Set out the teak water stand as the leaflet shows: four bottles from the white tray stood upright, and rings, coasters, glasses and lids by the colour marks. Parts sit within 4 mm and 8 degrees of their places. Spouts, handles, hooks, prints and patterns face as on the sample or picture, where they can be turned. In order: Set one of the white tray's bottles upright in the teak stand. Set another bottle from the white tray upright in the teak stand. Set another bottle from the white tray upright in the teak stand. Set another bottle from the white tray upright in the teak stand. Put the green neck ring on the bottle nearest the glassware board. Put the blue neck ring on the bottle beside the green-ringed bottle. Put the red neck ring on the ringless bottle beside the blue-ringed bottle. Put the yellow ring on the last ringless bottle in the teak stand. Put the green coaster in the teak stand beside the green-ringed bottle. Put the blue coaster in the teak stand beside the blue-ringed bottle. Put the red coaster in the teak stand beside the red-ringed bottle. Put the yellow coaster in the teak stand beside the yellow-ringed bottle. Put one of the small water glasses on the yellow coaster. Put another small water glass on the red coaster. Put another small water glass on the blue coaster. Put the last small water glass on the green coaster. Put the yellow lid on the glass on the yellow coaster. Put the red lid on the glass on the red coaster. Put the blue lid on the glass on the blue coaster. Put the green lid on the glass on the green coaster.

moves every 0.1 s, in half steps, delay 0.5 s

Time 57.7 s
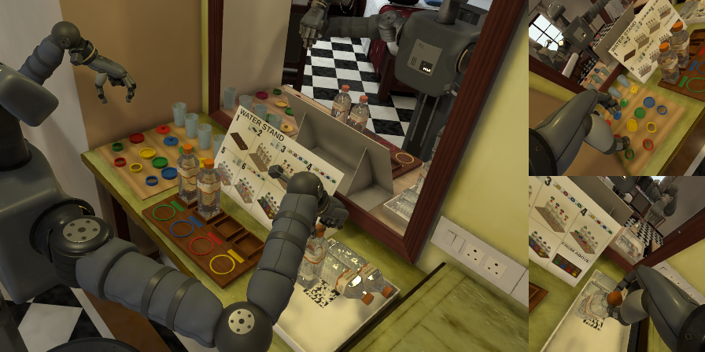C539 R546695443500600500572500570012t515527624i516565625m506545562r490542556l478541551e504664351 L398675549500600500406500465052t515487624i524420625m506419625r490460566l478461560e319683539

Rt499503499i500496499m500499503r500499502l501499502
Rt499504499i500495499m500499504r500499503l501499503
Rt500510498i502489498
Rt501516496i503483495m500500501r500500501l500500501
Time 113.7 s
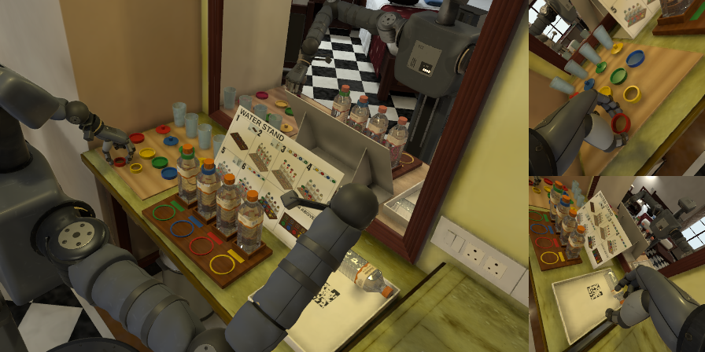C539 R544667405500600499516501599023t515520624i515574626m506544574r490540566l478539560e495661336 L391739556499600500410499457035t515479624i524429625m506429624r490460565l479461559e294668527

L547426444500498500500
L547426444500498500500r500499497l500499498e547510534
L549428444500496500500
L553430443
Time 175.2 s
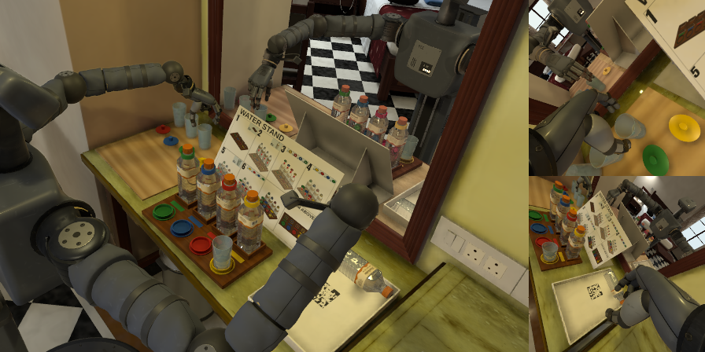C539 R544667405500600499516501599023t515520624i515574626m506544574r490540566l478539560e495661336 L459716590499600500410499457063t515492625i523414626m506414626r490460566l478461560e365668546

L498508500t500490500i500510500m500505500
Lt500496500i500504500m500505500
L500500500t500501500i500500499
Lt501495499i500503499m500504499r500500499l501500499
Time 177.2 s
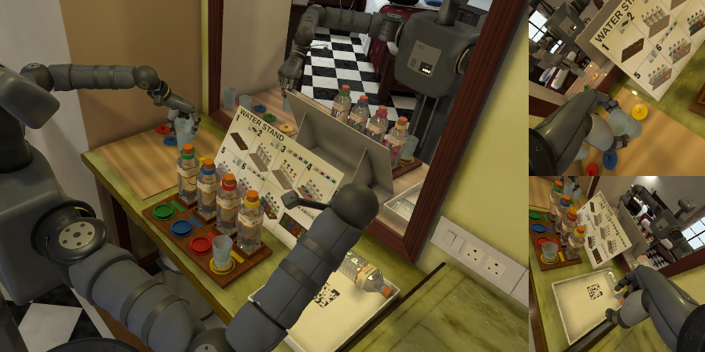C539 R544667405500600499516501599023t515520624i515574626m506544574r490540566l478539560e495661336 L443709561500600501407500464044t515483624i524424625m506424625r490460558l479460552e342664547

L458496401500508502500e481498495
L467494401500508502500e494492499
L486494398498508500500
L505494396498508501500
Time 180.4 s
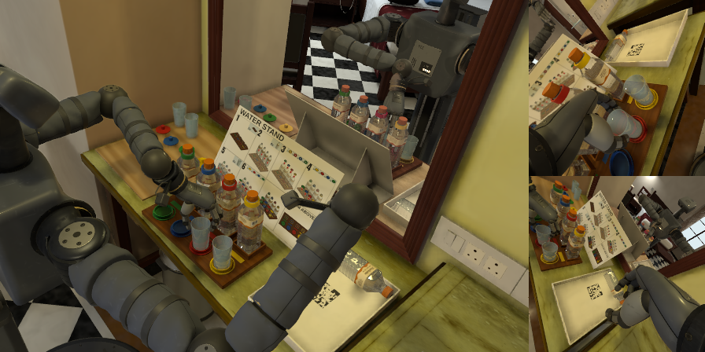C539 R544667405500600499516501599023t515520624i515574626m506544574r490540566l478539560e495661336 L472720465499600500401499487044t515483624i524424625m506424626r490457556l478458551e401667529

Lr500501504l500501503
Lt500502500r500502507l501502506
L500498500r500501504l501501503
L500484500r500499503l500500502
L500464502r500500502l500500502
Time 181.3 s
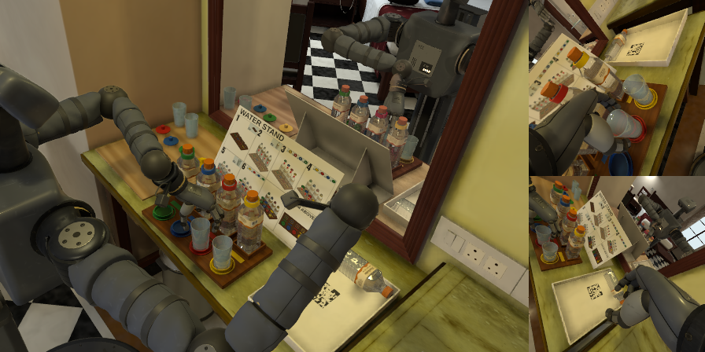C539 R544667405500600499516501599023t515520624i515574626m506544574r490540566l478539560e495661336 L471720464499600500401500487059t515490624i524416626m506416626r490459562l479461556e402668529

L481410553500494500500r500501501e458450521
L479420567500494500500e448464526
L478440583500492502500e439480532
L479458596500494500500t500501500i500499500m500499500e432492533
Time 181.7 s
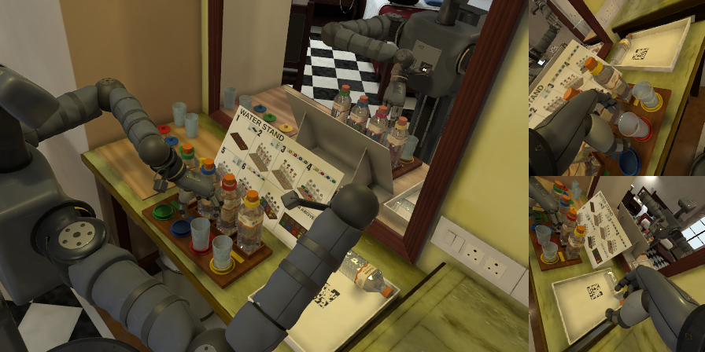C539 R544667405500600500516501599023t515520624i515574626m506544574r490540566l478539560e495661336 L471708467500600500401500485060t515491624i524416626m506416626r490459564l479461558e400661530

L479478602500494500500
L481490604500494500500
L480500606500494500500
L480508606502494500500
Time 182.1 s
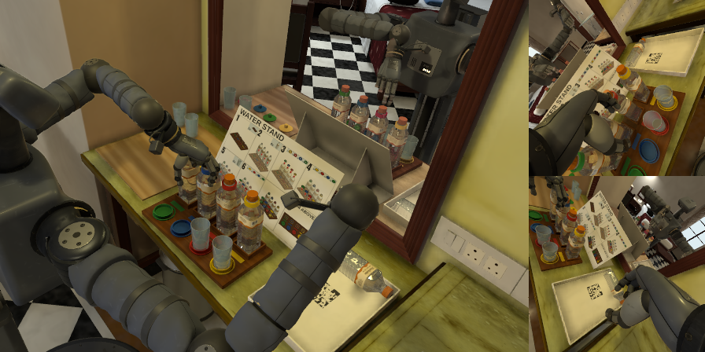C539 R544667405500600500516500599023t515520624i515574626m506544574r490540566l478539560e495661336 L467688478500600500402500481061t515491624i524415626m506415626r490460566l479461560e390650535

L482514607502494500500
L482518605500494500500t500501500i500499500m500499500e441518514
L482524605500492500500
L483528603500492500500
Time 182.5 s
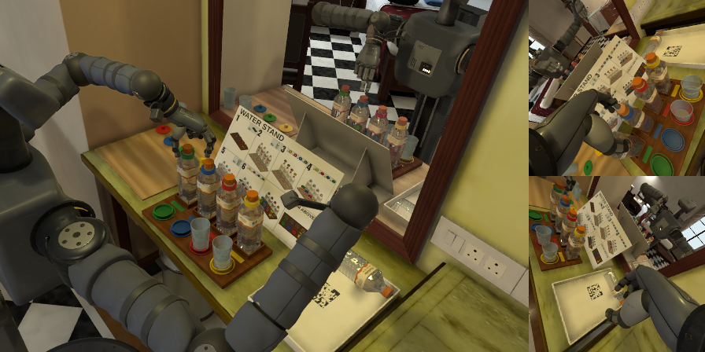C539 R544667405500600500516501599023t515520624i515574626m506544574r490540566l478539560e495661336 L462682499500600500403500476062t515492624i524414626m506414626r490460566l479461560e375651542

L483534601500494500500
L483536601500494500500
L484538599502494500500
L484538599502494500500
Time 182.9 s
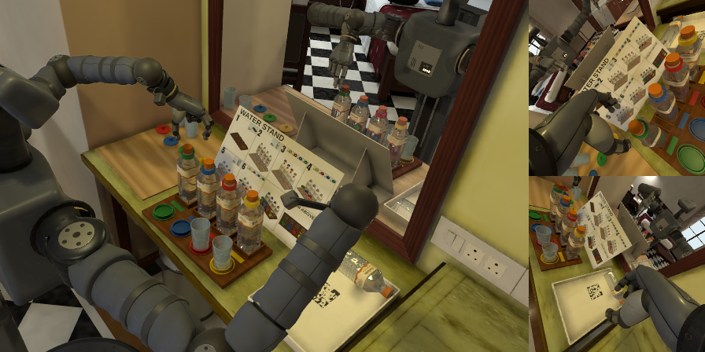C539 R544667405500600500516500599023t515520624i515574626m506544574r490540566l478539560e495661336 L458685522500600500404500472063t515492624i524414626m506414626r490460566l479461560e362656546

L486538599500494500500e483516502
L486538599500494500500e489510501
L484538599502494499500
L484538599502494499500
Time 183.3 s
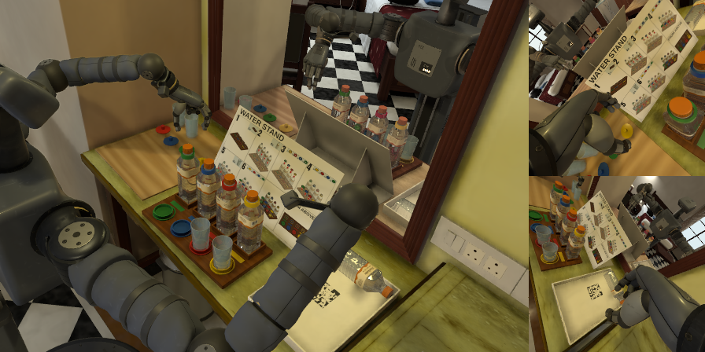C539 R544667405500600500516501599023t515520624i515574626m506544574r490540566l478539560e495661336 L454692544500600500406499467064t515493624i524414626m506414626r490460566l479461560e354661547

L484538599500494500500
L486538599500494500500
L486538599502494500500
L487536596
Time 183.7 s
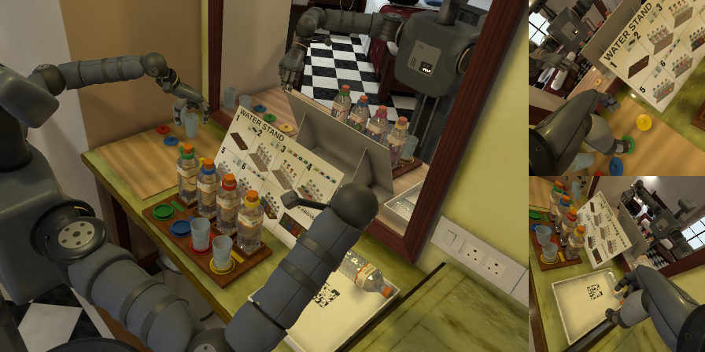C539 R544667405500600500516501599023t515520624i515574626m506544574r490540566l478539560e495661336 L451700566499600500407499463064t515493624i524414626m506414626r490460566l479461560e350664548

L487530579500496500500
L492522560
L495514536
L498506518502500499500
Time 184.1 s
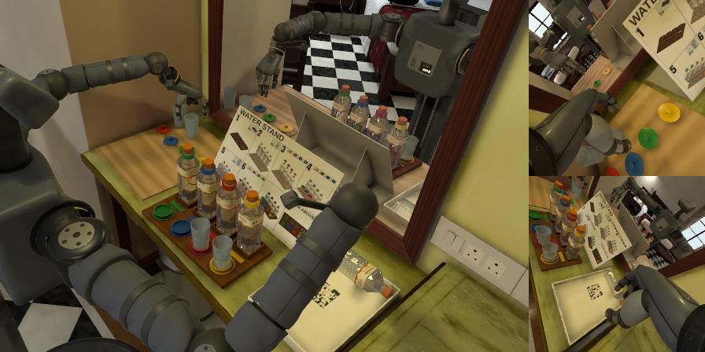C539 R544667405500600500516501599023t515520624i515574626m506544574r490540566l478539560e495661336 L448708587499600499409499459064t515493624i524414626m506414626r490460566l479461560e353669547

hold
hold
hold
L498514501
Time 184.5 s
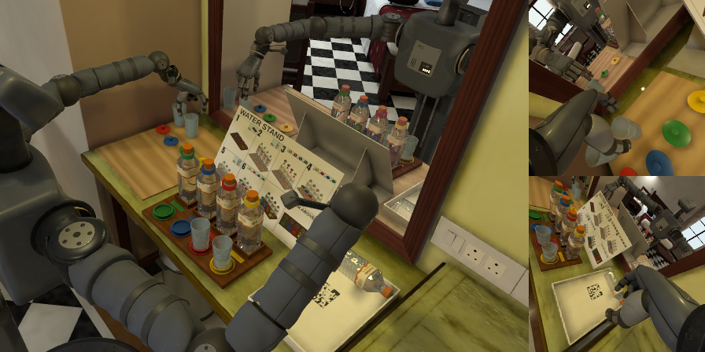C539 R544667405500600499516501599023t515520624i515574626m506544574r490540566l478539560e495661336 L445715605499600499410499457064t515493624i524414626m506414626r490460566l479461560e362671546

L497530503
L500536502
L500530500t500496500i500504500m500504500
L500520500t500489500i500511500m500511500
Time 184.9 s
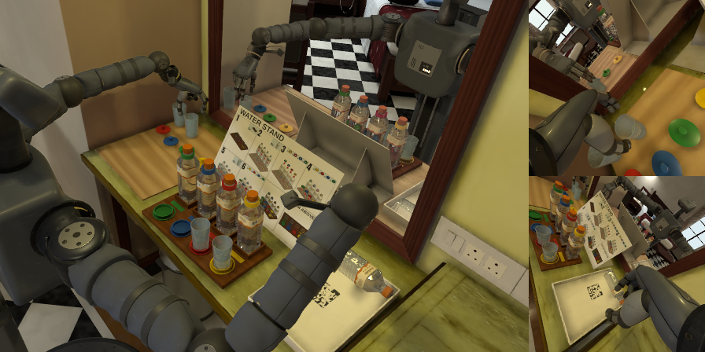C539 R544667405500600499516501599023t515520624i515574626m506544574r490540566l478539560e495661336 L445716607500600500410500457064t515493624i524414626m506414626r490460566l479461560e363672546

L500508500t500495500i499502500m500503499
L500502500i500502500m500502500
Lt501500500i500502500m500502500
Lt501493499i500507499m500506499r500500499l500499499
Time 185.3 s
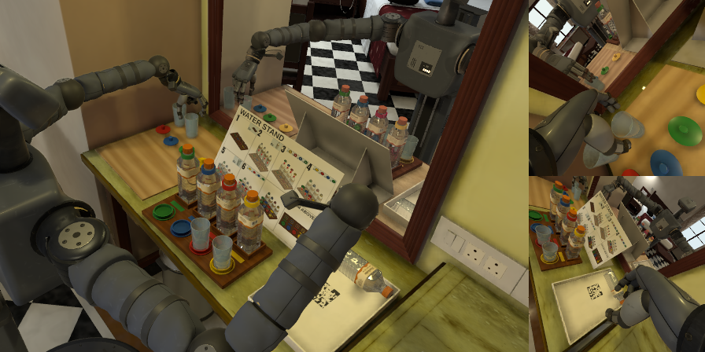C539 R544667405500600499516501599023t515520624i515574626m506544574r490540566l478539560e495661336 L445721607500600500410500457064t515493624i524414626m506414626r490460566l479461560e363674546

Lt500498500i500503500m500503500r500500501l500499500
Lt500498500m500501500
Lt500492499i499504499m500504499r500500499l500500499
Lt501485498i499508499m500507498r500500497l500500497
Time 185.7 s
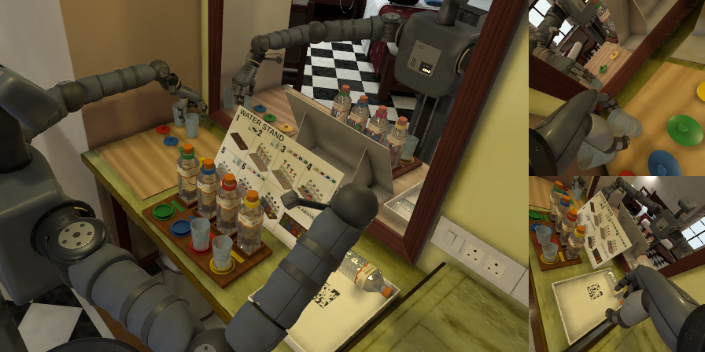C539 R544667405500600500516501599023t515520624i515574626m506544574r490540566l478539560e495661336 L445723607500600500410500457052t515486624i524419626m506419625r490460566l479461560e363675546

Lt501483497i499509499m500508498l501500497e503516497
Lt501483497i499510499m500509498r500500497e507524496
Lt501483497r500500497l501499498e508526494
Lt501484498l500500498e510524494
Lt501485498i499508499m500507499r500500497l500500498e510526492
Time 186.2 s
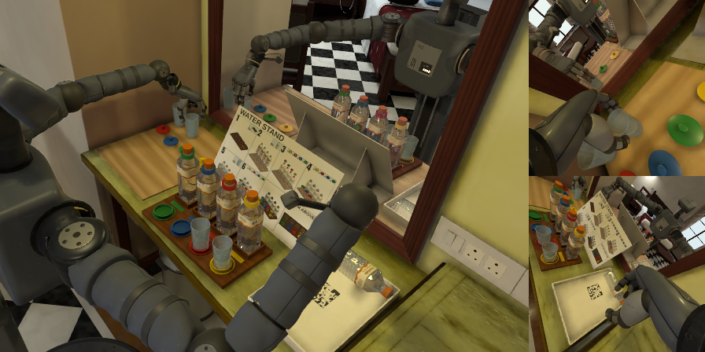C539 R544667405500600499516501599023t515520624i515574626m506544574r490540566l478539560e495661336 L444723607500600500410500457047t515484624i524422625m506423625r490460566l479460559e363675546

Lt501487498m500506499r500500497l500500498e512524493
Lt501488498i500506499l500499498e516522494
Lt501490499m500505499r500499497l500499498e513520491
Lt500491499i500505499m500504499l500499498
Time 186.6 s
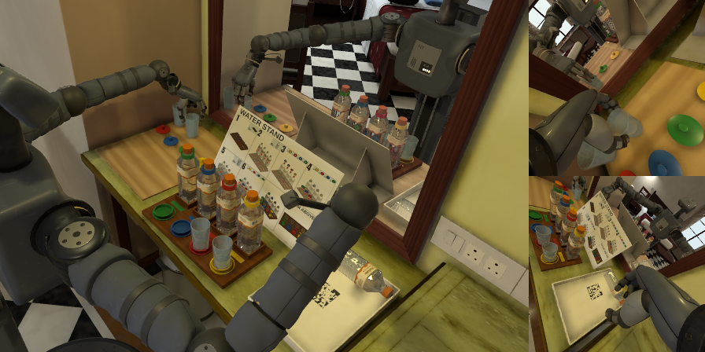C539 R544667405500600499516501599023t515520624i515574626m506544574r490540566l478539560e495661336 L444724608500600500410500457044t515483624i524424625m506424625r490460562l479460556e365679545

hold
Lr499499499l500499499
hold
Lt501490499r499498499
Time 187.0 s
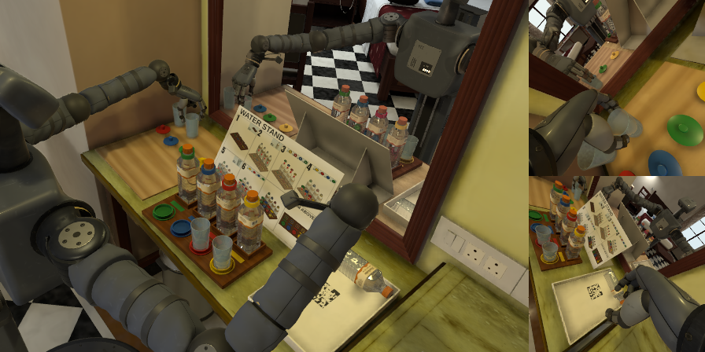C539 R544667405500600499516501599023t515520624i515574626m506544574r490540566l478539560e495661336 L444723608500600500410500457045t515484624i524424625m506424625r490460559l479460553e367685543

L499496498t501487498i499507499m500506498
L496484493t501482497i499509499m500508498
L493468480500502500500
L482452454500504500500t501481497i499510499m500509498
L473448427500506500500
L469456410500508500500
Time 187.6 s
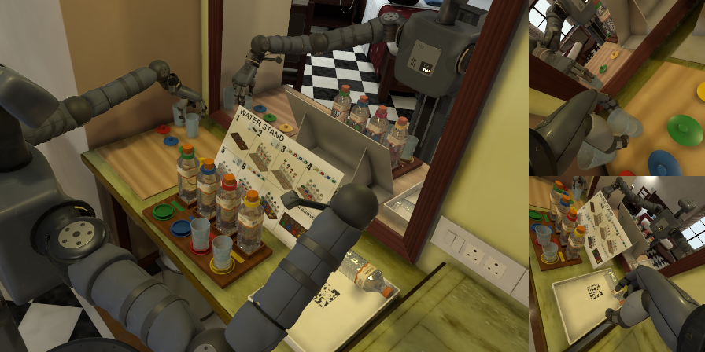C539 R544667405500600499516501599023t515520624i515574626m506544574r490540566l478539560e495661336 L445724607500600500410500457045t515484624i524423625m506424625r490458556l478458551e368686542

L470472402498508500500
L473484399498508500500
L474492397498508500500
L474496395498506500500
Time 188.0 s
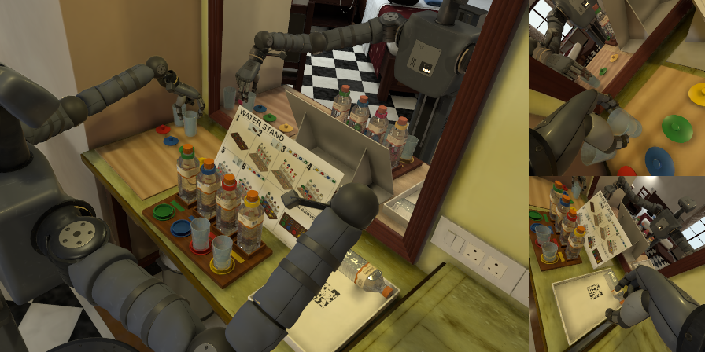C539 R544667405500600499516501599023t515520624i515574626m506544574r490540566l478539560e495661336 L443718603500600500409500458044t515483624i524424625m507424625r490457556l478458551e362687543

L472498394498506501500
L472498396498508501500
L474498397498508500500
L476498395498506500500
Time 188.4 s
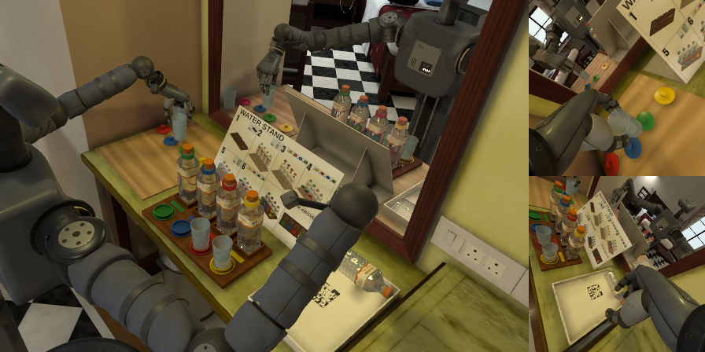C539 R544667405500600499516501599023t515520624i515574626m506544574r490540566l478539560e495661336 L436712583500600501407500463044t515483624i524424626m507425625r490457556l478458551e347692543

L476498395498506500500
L474498397498508501500t502481496
L476498395498508501500e484498498
L481498394500508500500
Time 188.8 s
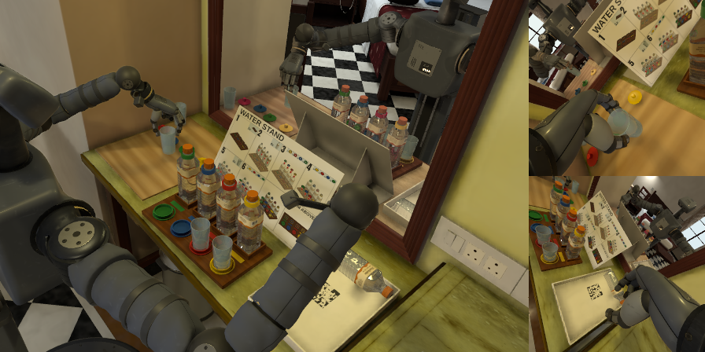C539 R544667405500600499516501599023t515520624i515574626m506544574r490540566l478539560e495661336 L431711560500600501405500468044t515483624i524424626m507425625r490457556l478458551e335694541

L488498396500508500500
L503500396498508500500
L522500400498508501500
L547500409500508502500
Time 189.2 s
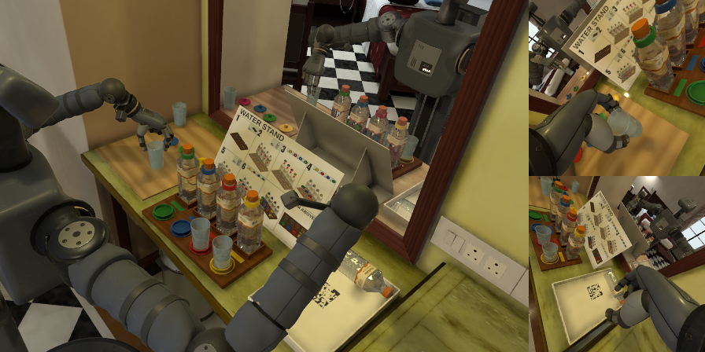C539 R544667405500600499516501599023t515520624i515574626m506544574r490540566l478539560e495661336 L425711538500600501404500473044t515483624i524424626m507425625r490457556l478458551e329695539

L565502419500506500500
L574506424498506500500
L577510428498506500500
L577512430500506500500
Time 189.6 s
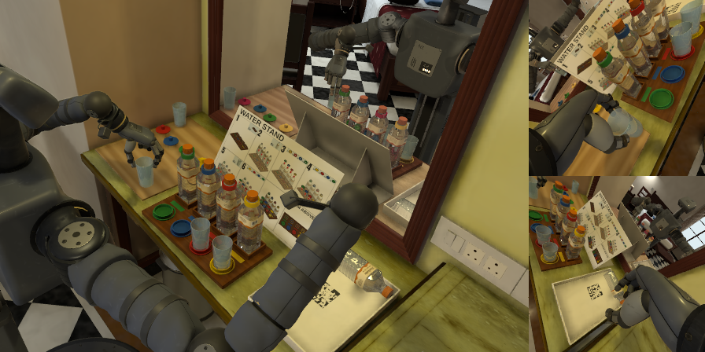C539 R544667405500600499516501599023t515520624i515574626m506544574r490540566l478539560e495661336 L423711515500600501402500478044t516483624i524424626m507425625r490457556l478458551e332697539

L573512436
L563510445500504498500
L545508460
L527504476
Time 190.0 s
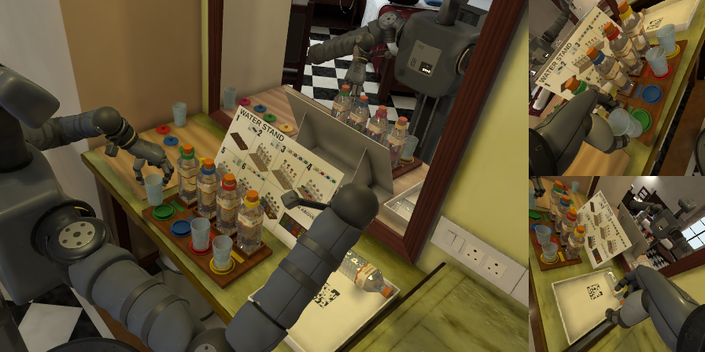C539 R544667405500600499516501599023t515520624i515574626m506544574r490540566l478539560e495661336 L435712497499600500401499483044t516483624i524424626m507424625r490457556l478458551e357703538

L511500488
hold
hold
hold
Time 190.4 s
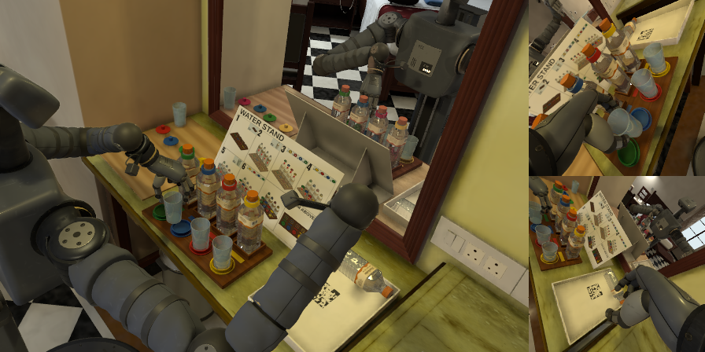C539 R544667405500600499516501599023t515520624i515574626m506544574r490540566l478539560e495661336 L451715483499600500401499486044t516483624i524424626m507424625r490457556l478458551e378706531

hold
L501502504502500499500
L501504506503500495500
L501510506503500495500
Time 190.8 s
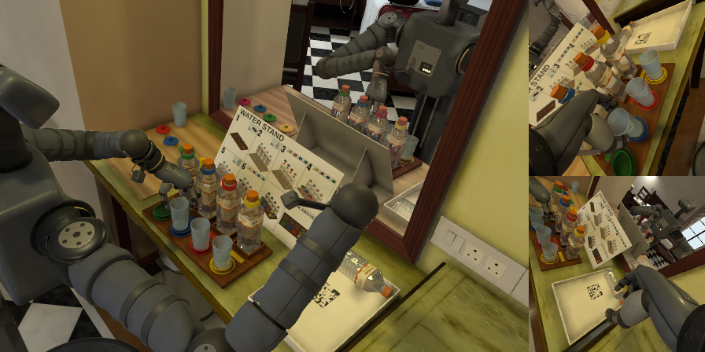C539 R544667405500600499516501599023t515520624i515574626m506544574r490540566l478539560e495661336 L455716480500600500401500487044t516483624i524424626m507424625r490457556l478458551e382706528

L500514502
L500514500
L500512500t501486498i499508499m500506499
L500508500t500495500i500503500m500502500
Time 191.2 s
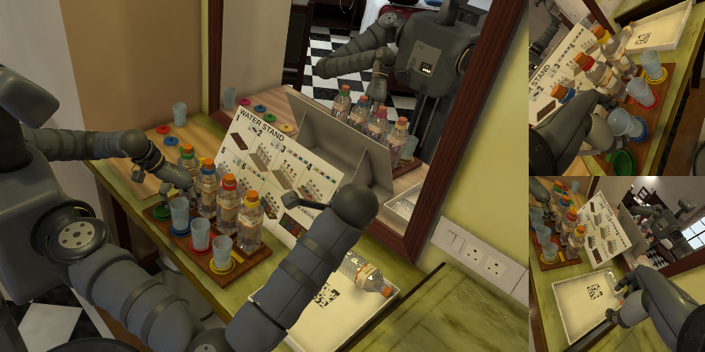C539 R544667405500600499516501599023t515520624i515574626m506544574r490540566l478539560e495661336 L455716480500600501401500487044t516483624i524424626m507424625r490457556l478458551e382706528

L500504500t500501500i500499500m500499500
Lt500502500i500498500m500498500
Lt500503500i500497500m500497500
Lt500504500i500496500m500496500
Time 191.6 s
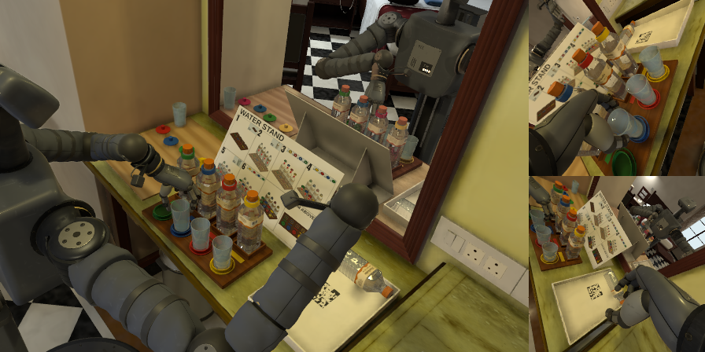C539 R544667405500600499516501599023t515520624i515574626m506544574r490540566l478539560e495661336 L455719481503600502401503487044t516483624i524424626m507424625r490457556l478458551e379708528

Lt500506500i500494500m500494500r500500503l501502503
Lt500504500i499496500r500501504l500501503
Lr500502507l501502505
L500498502r500501504l500501503
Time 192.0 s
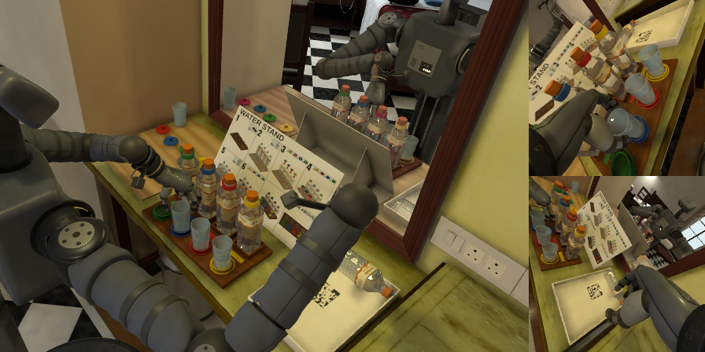C539 R544667405500600500516501599023t515520624i515574626m506544574r490540566l478539560e495661336 L455720481503600502401503487047t515485624i525422626m507423626r490457556l478458551e379708528

L500484502r500500504
L495466503500498500500r500500502l500500502
L471450516502494500500r500500502
L446446534502490500500r500500502
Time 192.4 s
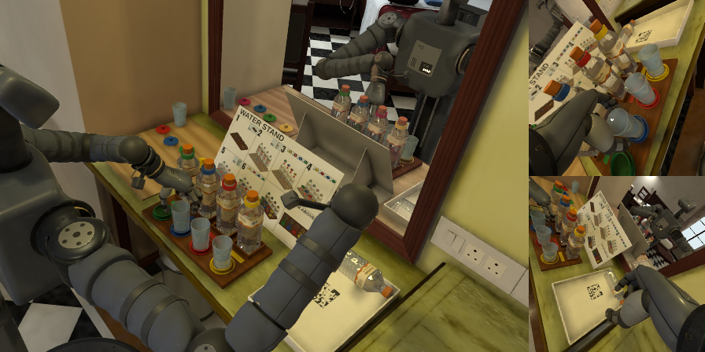C539 R544667405500600499516501599023t515520624i515574626m506544574r490540566l478539560e495661336 L455720481503600502401503487058t515490624i524417626m507417626r490458558l478459553e379708528

L427454552503488503500l501500502e447458549
L420468565503488503500i500499500m500499500r500501501e423448553
L418482573503486503500r500501501e402462546
L421492577503486503500
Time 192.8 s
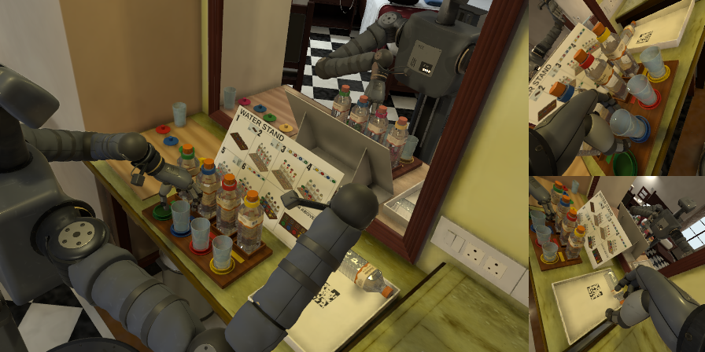C539 R544667405500600499516501599023t515520624i515574626m506544574r490540566l478539560e495661336 L455717481503600502401503486059t515491624i524416626m507416626r490459564l478460557e380707529

L430496584503486505500
L441498590503486505500t500501500
L453500598503486503500
L468500603503484503500
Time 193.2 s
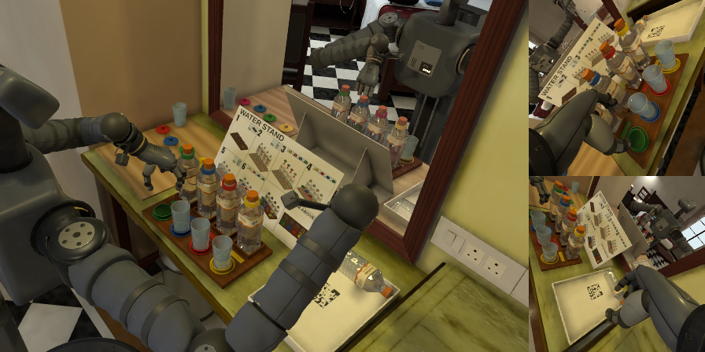C539 R544667405500600500516501599023t515520624i515574626m506544574r490540566l478539560e495661336 L441707492501600505402502478060t515491624i524416626m507416626r490459566l479460559e370699537

L484500607503484503500
L494500610505486503500
L502500610505486503500l500501500
L508500611504486501500i500499500m500499500
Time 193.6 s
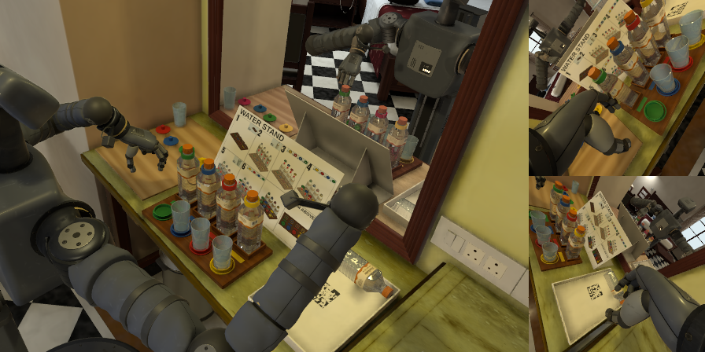C539 R544667405500600500516500599023t515520624i515574626m506544574r490540566l478539560e495661336 L426706510498600507405501468060t515491624i524416626m507415626r490460566l479460559e346694542

L510500610504486501500
L508500609505486503500
L510500610505486503500
L510500610504486501500t500501500
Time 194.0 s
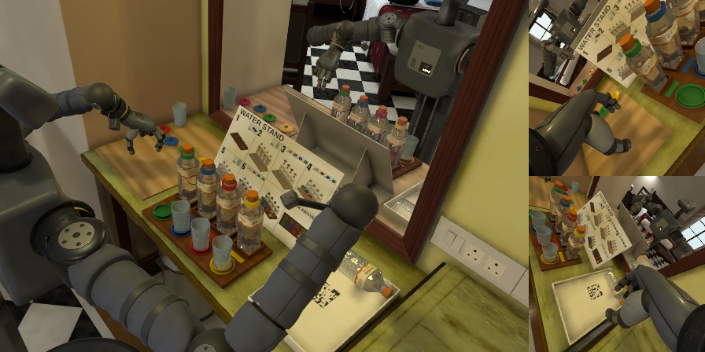C539 R544667405500600500516500599023t515520624i515574626m506544574r490540566l478539560e495661336 L421706532495599509409500458061t515492625i524415626m507415626r490460566l479460559e331690542

L510502610504486501500
L511504608506486501500
L515508609506486501500
L515514607505486503500e546490507
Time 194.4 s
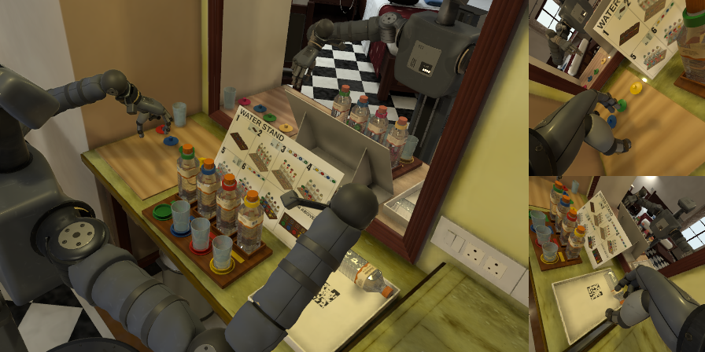C539 R544667405500600500516501599023t515520624i515574626m506544574r490540566l478539560e495661336 L423706556492599511414499449062t515492625i524415626m507415626r490460566l478461559e331688542

L515518607505486503500e550488506
L515518607506488501500
L517524605504490501500
L518526603504490501500
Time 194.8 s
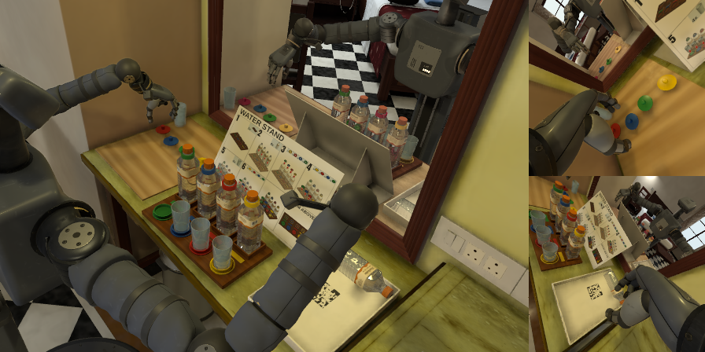C539 R544667405500600499516501599023t515520624i515574626m506544574r490540566l478539560e495661336 L424706580490599512420499440063t515492625i524415626m507415626r490460566l478461559e337688543

L516524586
L514518567504496501500
L510510542
L505504520
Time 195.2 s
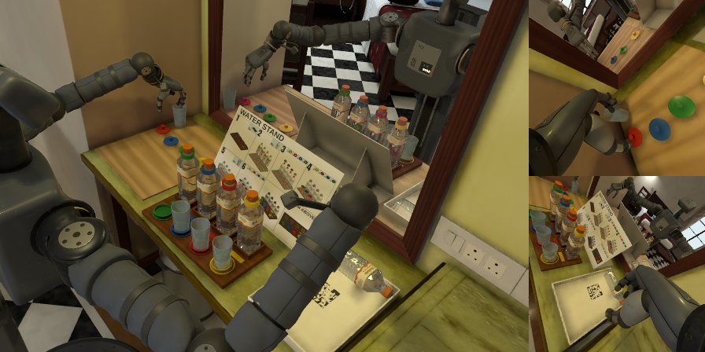C539 R544667405500600499516501599023t515520624i515574626m506544574r490540566l478539560e495661336 L427710604486598513426499432063t515492625i524415626m507415626r490460566l478461559e349686545

L502502507
hold
hold
hold
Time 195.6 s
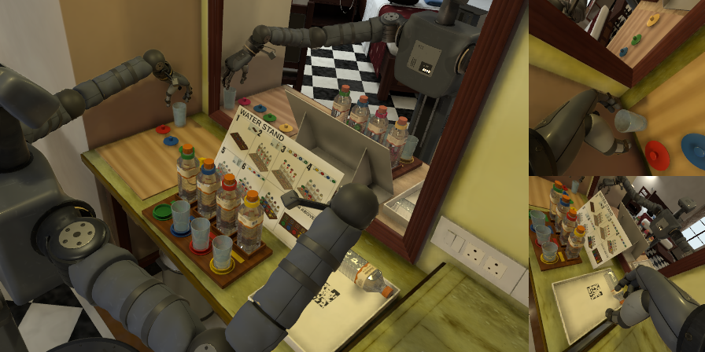C539 R544667405500600499516501599023t515520624i515574626m506544574r490540566l478539560e495661336 L430715623484598514430499429063t515492625i524415626m507414626r490460566l478461559e364681544

L500514498
L500528498
L500534500
L500530500t500496500i500502500m500504500
L500518500t500489500i500510500m500505500
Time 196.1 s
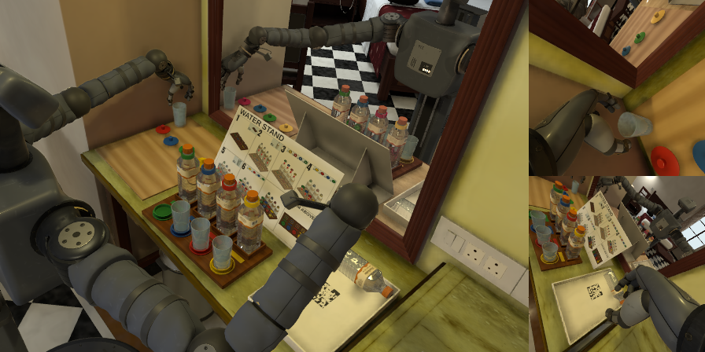C539 R544667405500600499516501599023t515520624i515574626m506544574r490540566l478539560e495661336 L430716626484598515430500428063t515492625i524415626m507415626r490460566l478461559e367680544

L500508500t500490500m500505500
Lt500496500i500504500m500505500
Lt500503500i500501500m500505500
Lt500497499i500504499m500502499
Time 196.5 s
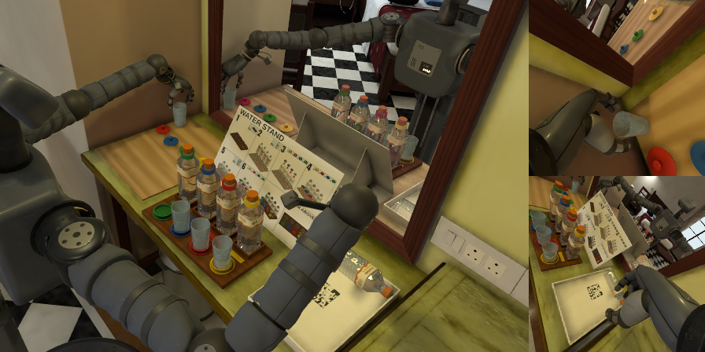C539 R544667405500600499516501599023t515520624i515574626m506544574r490540566l478539560e495661336 L431720625484598515430500428063t515492625i524415626m507415626r490460566l478461559e367682544

Lt501490499i499508499m499503499r500499498l500499498
L500498498t501482497i499510498m499505498r500500497l501500497
L500486492500502500500i499510498l501499497
L498470483500506500500t501482497i499512498m500507498r500500497l501499497
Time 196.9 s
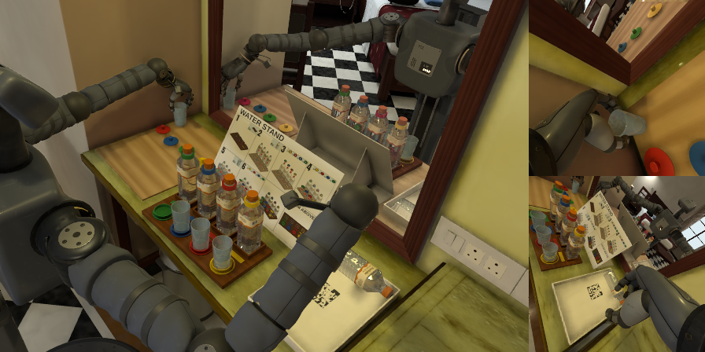C539 R544667405500600500516501599023t515520624i515574626m506544574r490540566l478539560e495661336 L431723625484598515430500428049t515485625i524422626m507420626r490460566l478461559e367683543

L494452457500514498500t501483497r500500497
L493442428500520498500l500500498
L490452407500522500500r500500497l500500498e422510506
L490470397498522500500e425508502
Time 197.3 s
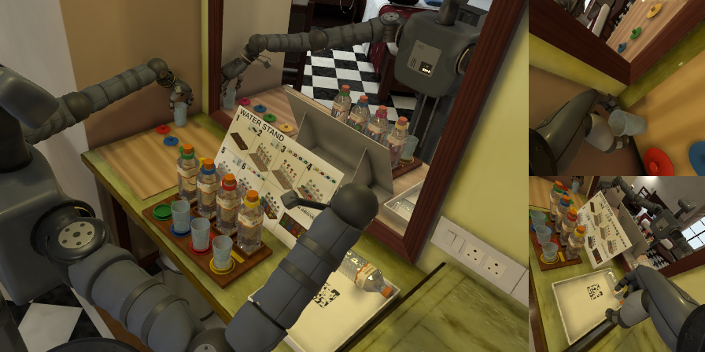C539 R544667405500600499516501599023t515520624i515574626m506544574r490540566l478539560e495661336 L431723625484598515430499429045t515483624i524424625m506423625r490460564l479461557e367683543

L492486391498522501500r500499497l500499498
L492492391498524500500
L490496390498524500500
L488498390498522500500m500506499r500499498l500499498
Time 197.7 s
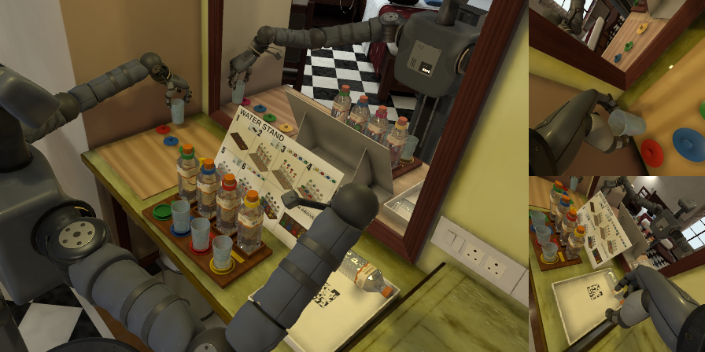C539 R544667405500600499516501599023t515520624i515574626m506544574r490540566l478539560e495661336 L430713614487598517422501437044t515483624i524424625m506424624r490460561l479460555e358685545

L490498390498522501500
L492498391498522501500
L492498391498522500500r500498499
L492498391498522500500
